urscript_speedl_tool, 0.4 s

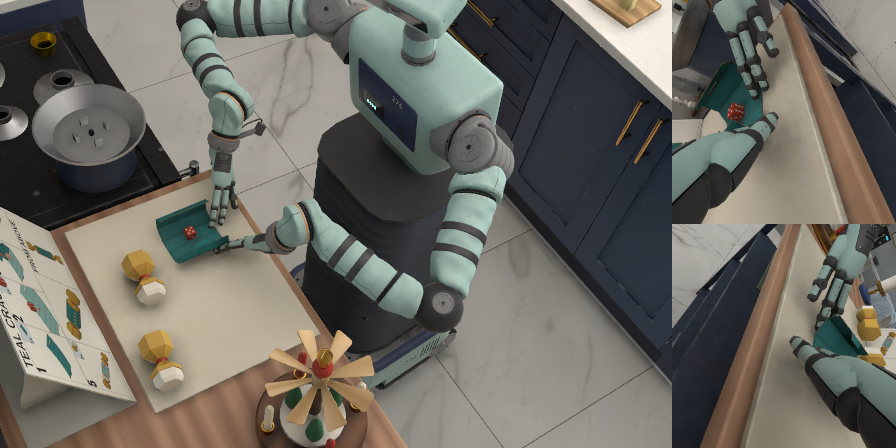R -106 1426 1123, -26 96 10, 6 12 -99, 25, tips 47 87 62, 23 121 81, 3 130 84. L -6 1425 931, -2 96 -29, 87 -13 -47, 25, tips 47 -87 62, 23 -122 80, 3 -129 85. Base. Camera 1433, 9 80 60, 99 -11 0

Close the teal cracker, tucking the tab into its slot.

speedl(in_tool([0.001, -0.002, 0.004, 0.00, 0.00, 0.00]), a=5) # right
rq_move(178) # right
set_thumb([0.000, 0.000, 0.000]) # right
set_index([0.000, 0.000, 0.000]) # right
set_middle([0.000, 0.000, 0.000]) # right
speedl(in_tool([0.005, -0.014, -0.022, 0.00, 0.00, 0.00]), a=5) # left
rq_move(175) # left
set_thumb([0.000, 0.000, 0.000]) # left
set_index([0.000, 0.000, 0.000]) # left
set_middle([0.000, 0.000, 0.000]) # left
set_base([0.000, 0.000, 0.000])
